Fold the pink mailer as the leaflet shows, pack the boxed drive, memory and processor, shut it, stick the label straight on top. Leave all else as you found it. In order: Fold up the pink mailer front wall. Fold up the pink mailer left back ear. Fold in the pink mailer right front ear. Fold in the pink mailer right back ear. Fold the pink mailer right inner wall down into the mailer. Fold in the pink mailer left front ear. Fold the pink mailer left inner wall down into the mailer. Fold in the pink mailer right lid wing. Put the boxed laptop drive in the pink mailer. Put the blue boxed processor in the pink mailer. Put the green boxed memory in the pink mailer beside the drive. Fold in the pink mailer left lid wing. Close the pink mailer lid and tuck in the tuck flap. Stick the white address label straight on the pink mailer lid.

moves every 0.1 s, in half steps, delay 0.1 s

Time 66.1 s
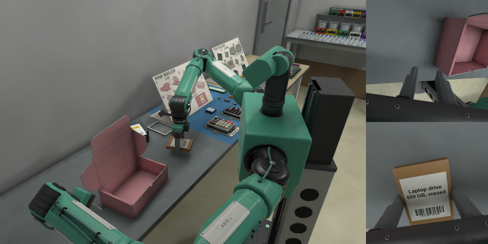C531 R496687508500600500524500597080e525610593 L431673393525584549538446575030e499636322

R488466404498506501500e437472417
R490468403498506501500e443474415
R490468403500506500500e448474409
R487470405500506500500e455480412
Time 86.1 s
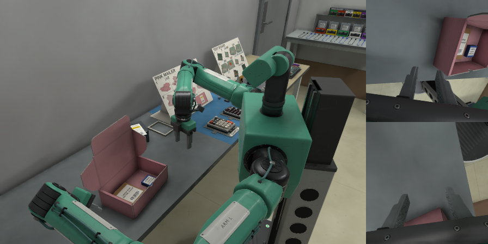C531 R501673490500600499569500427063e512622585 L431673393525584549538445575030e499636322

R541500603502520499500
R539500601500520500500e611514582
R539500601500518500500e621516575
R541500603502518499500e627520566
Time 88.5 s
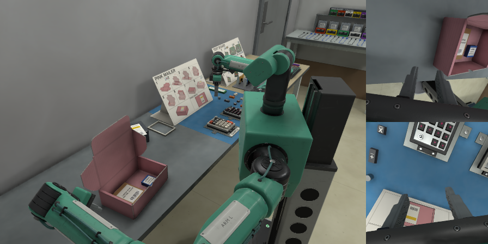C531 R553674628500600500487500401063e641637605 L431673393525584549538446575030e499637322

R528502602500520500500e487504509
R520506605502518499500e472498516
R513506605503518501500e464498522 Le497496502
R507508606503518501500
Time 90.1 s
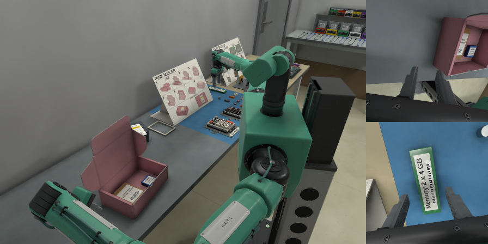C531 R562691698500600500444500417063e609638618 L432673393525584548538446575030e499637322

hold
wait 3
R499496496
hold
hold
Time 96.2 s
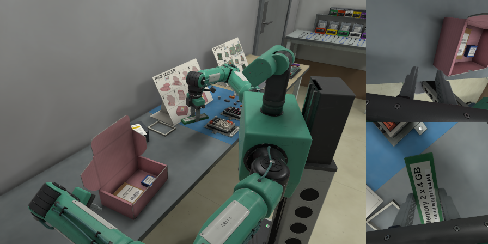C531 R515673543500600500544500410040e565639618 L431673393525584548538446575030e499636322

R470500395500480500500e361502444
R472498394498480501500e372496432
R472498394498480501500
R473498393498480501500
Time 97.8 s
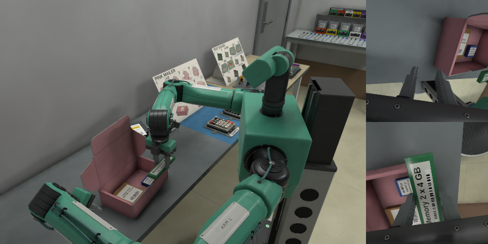C531 R477675454501600501587500451040e490633544 L431673393525584549538446575030e499637322

R424504477
R437504489
R453502495
R474498501
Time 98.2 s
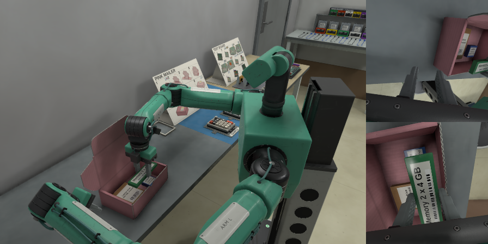C531 R460676446500600501589500454040e488633533 L431673393525584549538446575030e499637322

hold
hold
R501498502
R501502502
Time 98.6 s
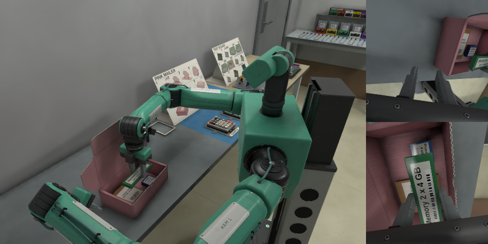C531 R457676446500600500589500453040e487633532 L431673393525584549538445575030e499637322

R501518502
R501538502
R502556503
R502564503
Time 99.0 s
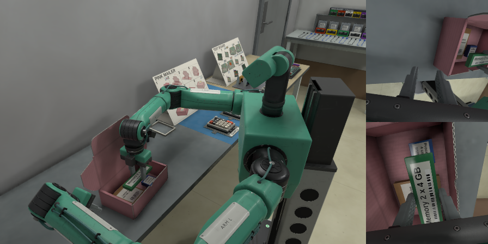C531 R457681446500600500588500453040e487636532 L431673393525584549538445575030e499637322

R503556501
R503544501
R503530501
R502520503
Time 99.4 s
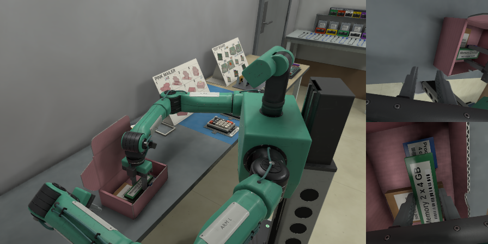C531 R457693446500600500588500453040e487642533 L431673393525584549538445575030e499637322

hold
R503500501
hold
hold
R503498501500500500514 L491494516484500516504
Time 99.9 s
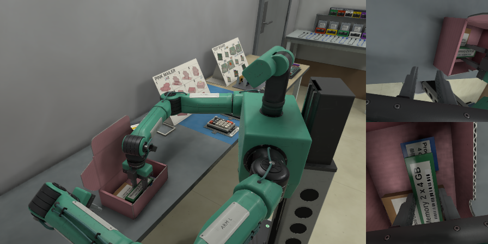C531 R457696446500600500588500453040e488644533 L431673393525584549538445575030e499637322

L478488532469498528500
R502490503 L473482542464496532500e471468529
R501482502 L474482540466496532500e471464532
R503472501 L485488524480498521500
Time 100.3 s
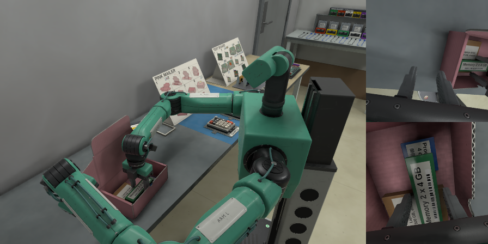C531 R457695446500600500588500453054e488644533 L427671398509594532544467584034e496632325

R503464501 L497494507493500507500
R500460500
R501458502
R503456505
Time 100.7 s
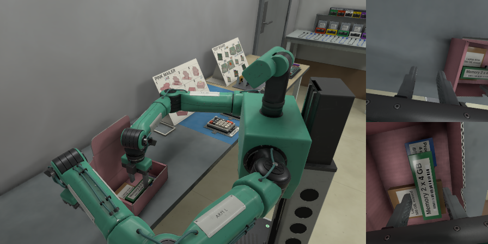C531 R457687446500600500588500453054e487640533 L425670401500597523546479587034e494629327

R506458508500496500500
R511462512503476501500
R514464517508454502500
R517470525512440504500
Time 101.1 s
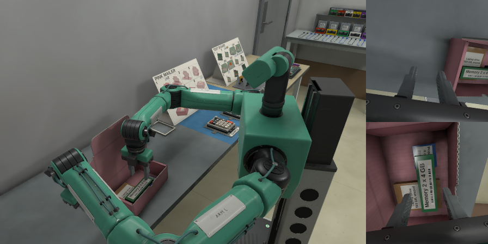C531 R458679448499600502594501465054e488635533 L425670401500597523546479586034e494629327

R521478531511436505500
R524486535509438503500e506470523
R524490535511438502500e508456523
R525494536512436504500e509468528
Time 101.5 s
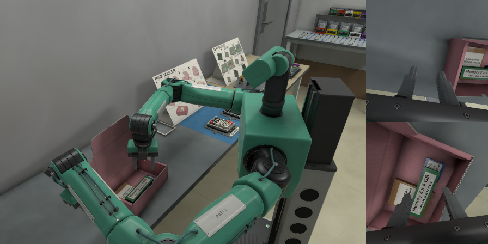C531 R462675454493599509599506513054e489629538 L425670401500597523546479586034e494629327

R526500535511436502500e509488530
R525502536511438502500
R523502535511438502500
R523506535511436502500
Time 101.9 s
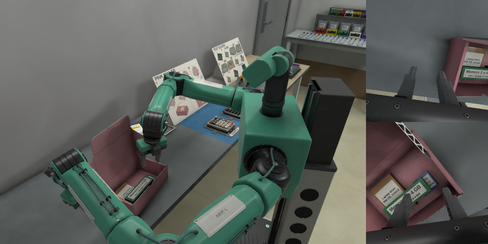C531 R467675462485598513581505559054e491624545 L425670401500597523546479586034e494629327

R523512535511438502500
R524518532509452503500
R521522527507468503500
R514528517503484501500
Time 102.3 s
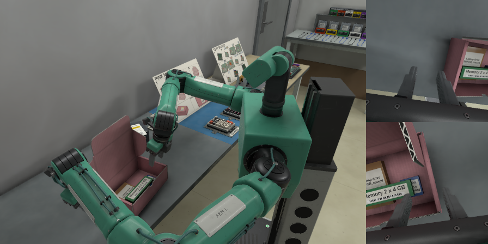C531 R472678469477597513551500586054e493624553 L425670401500597523546479586034e494629327

R506534508
R503532505
R504526502
R503518501
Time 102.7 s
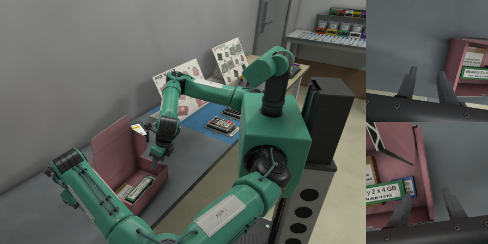C531 R473686470477597512547500588054e494627555 L425670401500597523546479586034e494629327

R501512502
R501506502
hold
hold
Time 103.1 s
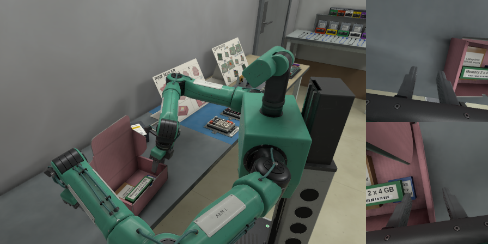C531 R473688470477597512547500588054e493629555 L425670401500597523546479586034e494629327

hold
hold
R502500503
R503500505
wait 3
R503498501500500500460 L460496522500502493496
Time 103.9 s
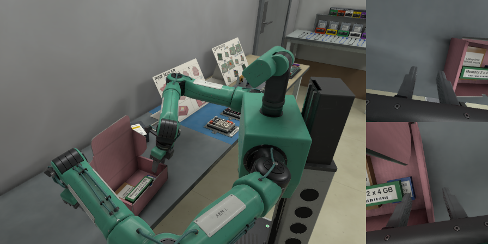C531 R473688471477597512547500588054e494629556 L425670401500597523546479586034e494629327

R503498501500500500460 L418496543499502488500
R499500503500500500460 L405496559498502487500
R501500504500500500476 L419492562500502486500
L471492561499502491500
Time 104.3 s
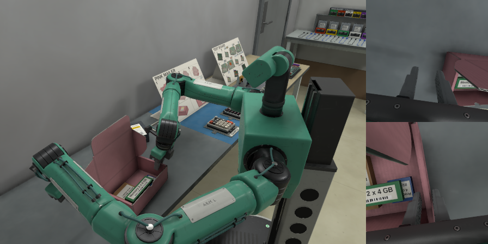C531 R473688471477597513547499588012e494629556 L410670409508597523545476586030e482629343

R503498501 L525496548499502498500e492498517
R504502499 L556498511504500499500e520504465
R503508498500500500497 L566500477511498498500e535508438
R503514498 L574502477512496504500
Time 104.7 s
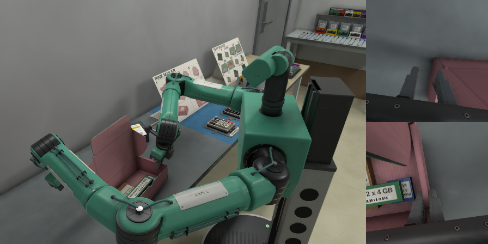C531 R473688471477597512547500588009e493629556 L412669418513596524545473585030e478628348

R504520499 L574500498510494515500
L568496529510494525500
L552494549509492530500
L531492554504492531500
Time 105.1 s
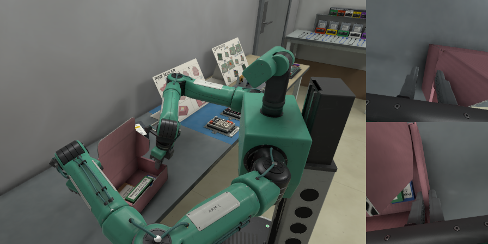C531 R473688471477596512546500589008e494630556 L427669417501595532545471585030e489631333

R503520501500500500500 L512490550500494532500
L497490546495496532500
L489490544495496532500e485486520
L478492542495496532500e483488521
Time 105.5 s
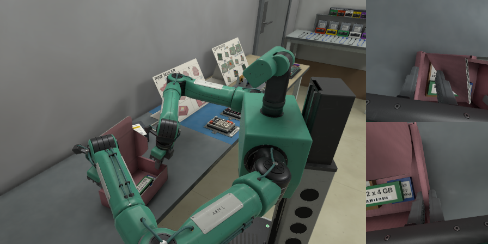C531 R473688471477597512547500588008e494630556 L430668427476592531546483587030e490630331

L472496538497498531500e483494521
L467500534497500528500
L466502528497500524500
L478504515497500514500
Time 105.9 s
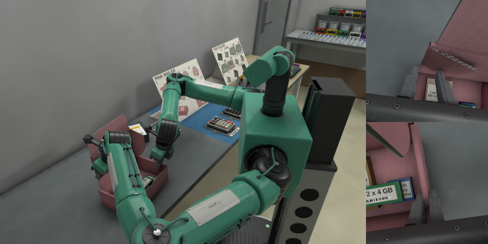C531 R473688471477597512547500588008e494630556 L425667435454585528547496588030e487628336

L496500501498500501500
L521494471497500478500
L540492442495500457500
L530494422492502445500
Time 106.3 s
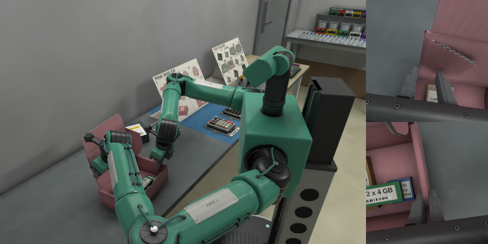C531 R473688471477597512547500588008e494630556 L424667435456586526547498588030e487628336

L507496418487506446500
L483490429485514460500
L467482448483524475500e480478531
L465470470481538489500e473472542
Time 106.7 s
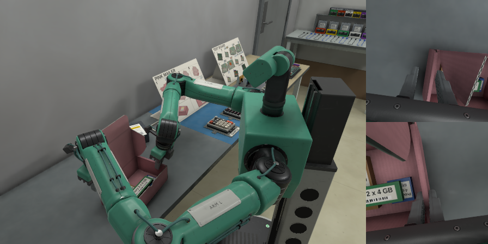C531 R473688471477597512547500588008e494630556 L426666419490597520549488586030e488627335

L468460488479552497500
L471456496477558498500
L473460496478552500500
L484476498487532502500
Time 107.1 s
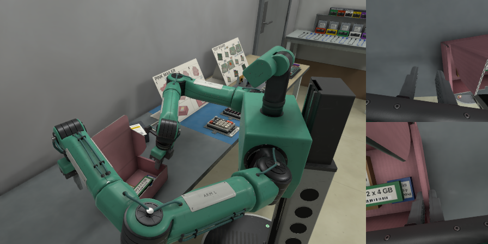C531 R473688471477597512547500588008e494630556 L418659414500600506576496565030e482621345

hold
hold
L500498500500500500500
hold
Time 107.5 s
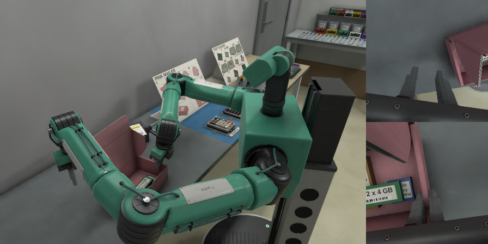C531 R473688471477597512547500588008e494630556 L416656414500600500585500553030e480619348

hold
R503508501500500500540 L502484521506538498540
R503492501498500501540 L501470540511576495540e487494528
R508470504494500502540 L501464548511586495540e482490538
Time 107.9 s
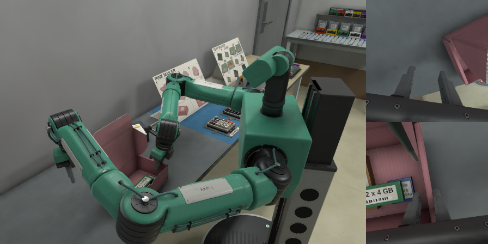C531 R473689471477597512547500588032e494630556 L416654417501600503594497535052e479619349

R514450510487498502521 L504460548512586497528e480492542
R521450524478498500500 L502462547512588497500e479496548
R524460539472498497500 L504466548511584498500e478496553
R520482544469498494500 L519480567502554499500e481494554
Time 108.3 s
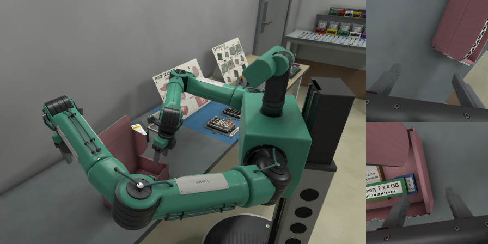C531 R476680473477597503546509588064e497628563 L416646425508599508597494477090e476617358

R515504540473496489500 L534494586492522503500e486474558
R502520525482496483500 L542500595486506505500e490460564
R492526506489496481500 L540500591486500507500e489468570
R493526497 L517506568492500506500e490488557
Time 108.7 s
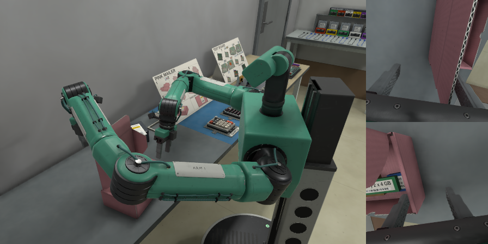C531 R478681481486597482545522586064e506635580 L423644446508600501588493453090e473611370

R498524497 L492512546499500506500
R501522497502500499500 L480512535502500506500
R502520499 L482512534502500506500
R503524501 L484514530502500506500
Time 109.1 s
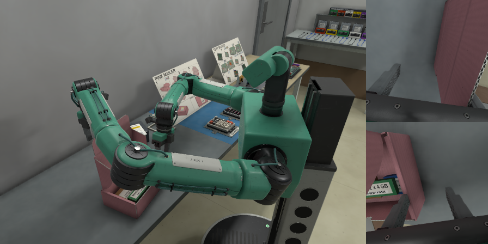C531 R477685481490598481545522586064e506639580 L421646456504600499588496453090e471610381

R503530501 L484516523503500508500
L487514513507500514500
L492508506513500523500
L499502498517500529500
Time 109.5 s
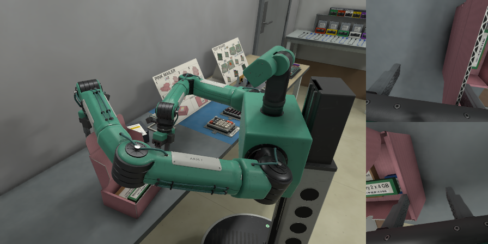C531 R477685481488597478545525586064e507640581 L418649461495600502588506453091e470611383

L506498494517500532500
L515504490515500526500
L523514487511500519500
L526520485507500514500
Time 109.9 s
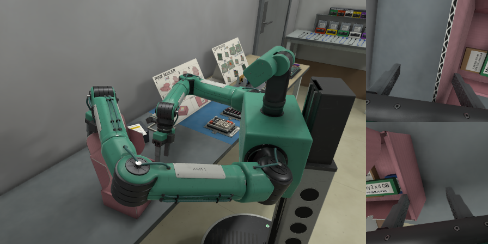C531 R477685481488597478545525586064e507640581 L421649460474596514585529455090e472613370

L526534485508500512500
L524550486508500512500
L518570488508500512500
L509588492511500512500
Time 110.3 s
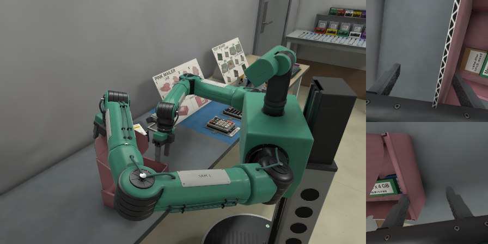C531 R477685481488597478545525586064e507640581 L427649456464591518581541457090e475614361

L496596498512500514500
L493558500512500518500
L497554499509500513500
L499552498503500505500
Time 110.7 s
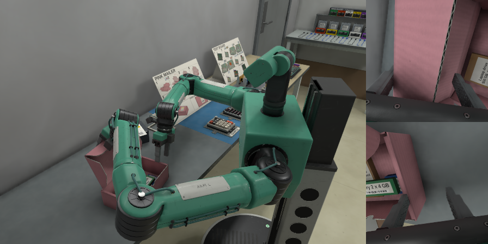C531 R477685481488597477545525586064e507640581 L427662457452584525574554461092e476622354

L506544494496500493500
L525528483486500476500
L546510471478500460500
L557498464472500451500
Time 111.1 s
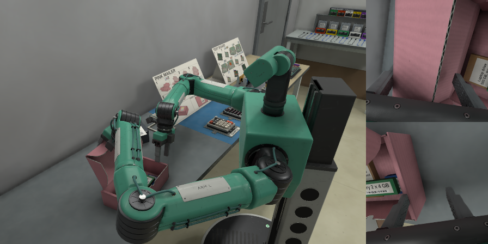C531 R477685481488597477545525586064e507640581 L429661455455586524577551460093e477622352

L562494460471500450500
L570494457475500456500e501476509
L575490457482502466500e512468492
L577482457487500473500e516470484
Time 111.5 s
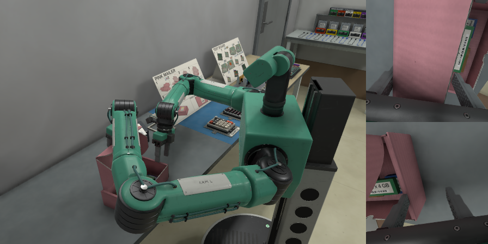C531 R477685481489597477545525586064e507640581 L444658448484598508587518454091e477617355

L579486459487500477500e514486481
L575500461487500477500e510496483
R504528502509500496500 L570514467489500476500e505506487
L560526474491500480500e503508491
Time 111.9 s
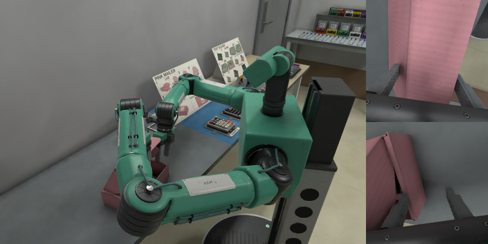C531 R477685481489597478545525586064e507640581 L460657439501600499589499454091e481613350

L547532480493500486500e500516493
L519530492497500495500e498516497
L492528506503502505500e497512499
L477528513506500513500
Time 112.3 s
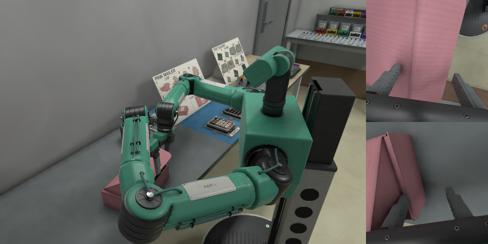C531 R477685481488597477545526586064e508640582 L468662436508600495588490454090e481615348

L475528512506500513500
L473526513504500507500
L471524515502500503500
L472522516500500500500
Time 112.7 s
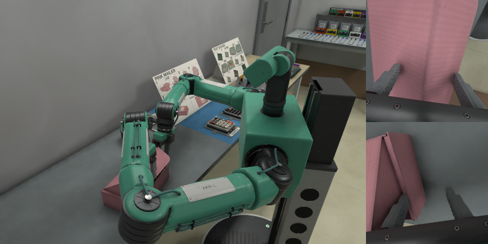C531 R477685481488597477545526586064e508640582 L462668439501600500589499454091e481618348

L472520516498500497500
L474518515496500493500
L476516514495500489500
L476514514494500487500
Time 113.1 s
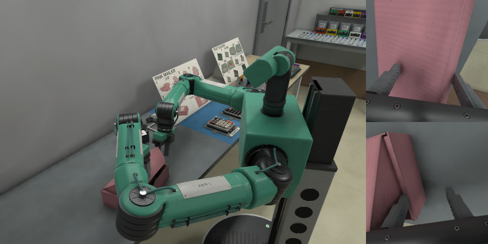C531 R477685481488597477545525586064e508640582 L457672442504600497588495453091e478620353

L479512512494500487500
L487512509496500491500
hold
hold
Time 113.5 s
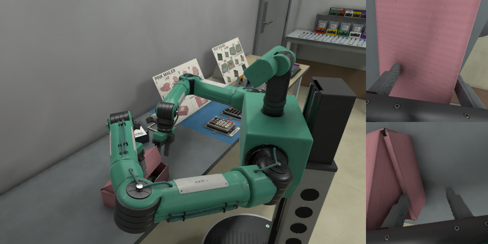C531 R477685481488597477545525586064e508640581 L453672443511599494588487454090e475620358

hold
R503510501509496496500 L503508505497496495500
R503494501509494496500 L509506506497494495500
R504492502 L509508506499496498500
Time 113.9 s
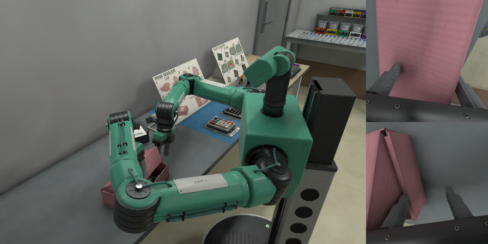C531 R477685481489597479544524587064e507640581 L454672443512599494588486455091e475621358

R506496506506498498500 L508510504501498502500
R504508507 L509516503504498507500
R503518505 L513520501506498513500
R502522503 L514522500506500513500e508504480
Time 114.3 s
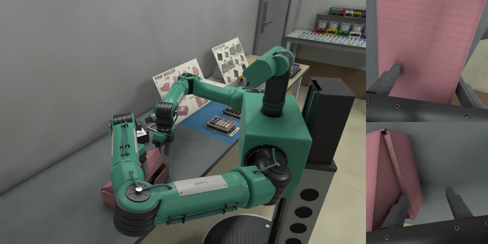C531 R477685481490598481543521588064e507639580 L455674443507600496590492456091e475621356

R502526503 L516522499507500510500e510502479
R502526503 L525522495503500505500e508508480
R502526503 L535520491
L548520485
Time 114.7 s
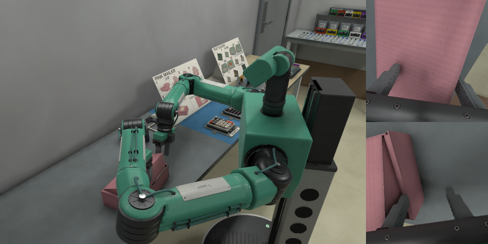C531 R477685481489597479542524587064e508640581 L457677442498600500590502457092e478621351

L549516479499502496500
L541518479
L534518482
L520520491
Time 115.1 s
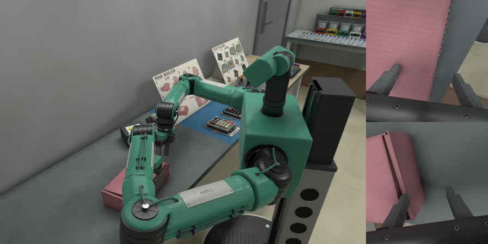C531 R477685481489597478542525587064e508640582 L467681438499600501590501456091e480623346

L508518497
hold
L502504499
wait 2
R503504501509500496476 L502482499
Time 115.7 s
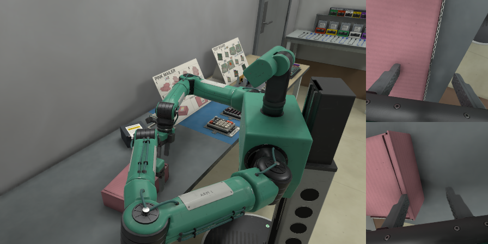C531 R477685481489597478542525587064e508640582 L469684437499600500590501456091e481625345

R503484501 L498462494
R504472502 L484452472e517478482
R502466503503506501500 L472454451e527484465
R493470514501524502500 L460458433e535492452
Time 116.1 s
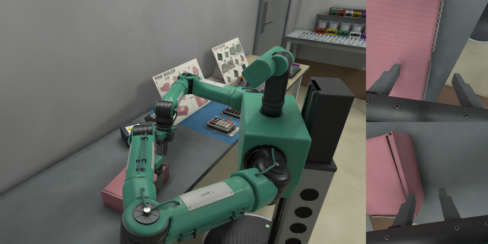C531 R477683481491598480542522588040e506638580 L468679436500600500590500456090e483622343

R480474528501544504500 L450466423
R470484542500558507500 L448468419
R466494550500562507500 L449468421
R465498552501562509500e516484516 L450470423
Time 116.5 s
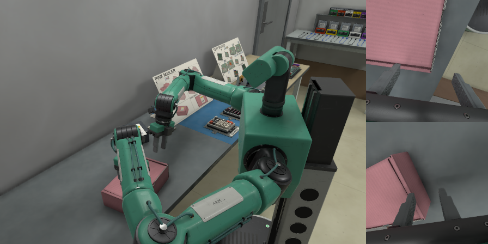C531 R473677487482597485566523572040e509634583 L457669418500600500590500456090e491622332

R465498552501564509500 L452472426
R464496553500564507500 L460474433e521494481
R464498551500562507500 L467478448e514494488
R465498552501564509500 L476482461
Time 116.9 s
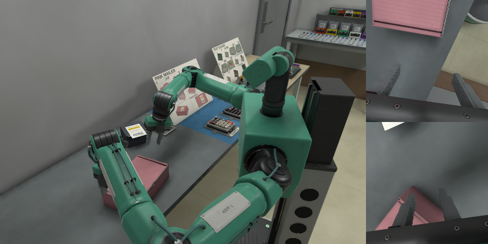C531 R466676497473596495589527538040e512631587 L447664403500600500590500456090e498622325

R465498552501564509500 L484488472
R464498553501564509500 L493492486
R465498552500564510500
R466496550498564508500
